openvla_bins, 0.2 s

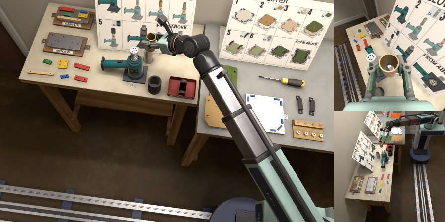R -68 -273 1036, -71 -26 65, 59 -72 36, 35. Base. Camera 1860, 7 -39 -92

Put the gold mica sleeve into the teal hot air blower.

108 126 104 128 128 128 66 128 128 128
